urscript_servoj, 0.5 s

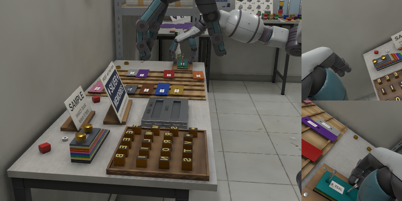R joints 23 52 14 111 51 -70 7, 635 -537 41, 4 -1 -100, 100 3 4, 52, tips 21 22 153, 30 94 155, 6 94 155. L joints 61 95 -23 127 72 -70 50, 580 468 291, 0 0 -100, -98 -20 0, 119, tips 22 14 152, 30 -130 154, 6 -130 154. Torso joints 440. Base. Camera 545 1114 415, 14 -93 -34, -99 -15 0
servoj([0.4017, 0.9127, 0.2382, 1.9304, 0.8877, -1.2176, 0.1156]) # right
rq_move(143) # right
set_thumb([0.021, 0.022, 0.153]) # right
set_index([0.030, 0.094, 0.155]) # right
set_middle([0.006, 0.094, 0.155]) # right
servoj([1.0614, 1.6615, -0.4089, 2.2154, 1.2653, -1.2304, 0.8695]) # left
rq_move(0) # left
set_thumb([0.022, 0.014, 0.152]) # left
set_index([0.030, -0.130, 0.154]) # left
set_middle([0.006, -0.130, 0.154]) # left
set_torso([0.440])
set_base([0.000, 0.000, 0.0000])

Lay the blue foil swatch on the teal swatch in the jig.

servoj([0.4108, 0.9309, 0.2514, 1.9475, 0.9057, -1.2446, 0.1292]) # right
rq_move(138) # right
set_thumb([0.022, 0.020, 0.153]) # right
set_index([0.030, 0.095, 0.155]) # right
set_middle([0.006, 0.096, 0.155]) # right
servoj([1.0614, 1.6631, -0.4099, 2.2155, 1.2660, -1.2285, 0.8696]) # left
